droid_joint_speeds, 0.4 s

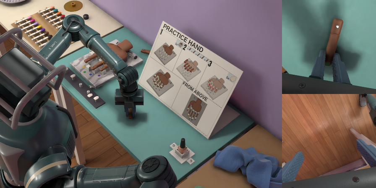R joints 117 28 68 110 65 89 38, 57 -589 950, 0 0 -100, 0 100 0, 110. L joints 105 36 -112 111 -83 75 135, 416 132 798, 0 1 -100, 90 -44 -1, 16. Torso joints 251. Base. Camera 32 -912 2045, 27 65 -72, 91 -41 -3

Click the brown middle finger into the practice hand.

[0.00, 0.00, 0.00, 0.00, 0.00, 0.00, 0.00, 0.00, 0.11, 0.07, 0.08, 0.02, 0.12, 0.13, -0.15, 0.93, 0.000, 0.000, 0.000, 0.000]
